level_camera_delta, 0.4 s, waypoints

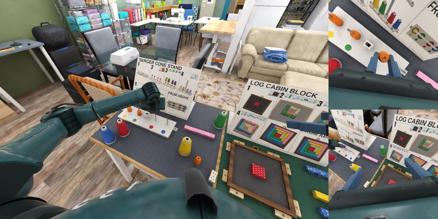R 389 243 211, -17 65 74, 97 0 23, 110. L -51 468 474, 0 91 42, 100 0 -1, 26. Base. Head 12 44. Camera 569, 0 70 72, 100 0 0

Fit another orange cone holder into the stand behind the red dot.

R500500500 L500538501500500500491 B500500500
